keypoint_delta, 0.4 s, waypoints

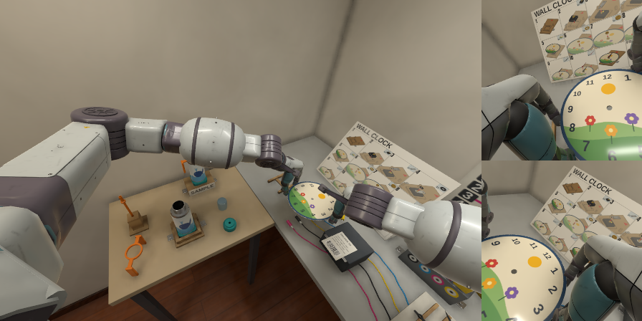R 333 582 385, -10 99 11, 69 -1 73, 23, tips 19 28 153, 22 88 154, 9 55 85. L 198 581 507, 9 99 -9, -69 0 -73, 26, tips 22 -26 154, 22 -90 154, 9 -54 93. Base. Camera 718, 0 66 75, 100 0 0

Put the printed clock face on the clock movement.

R499499500497501496503501503t503499500i500501500m500500504 L502499498503501504497501497t503498500i500501500m499500500 B500500500
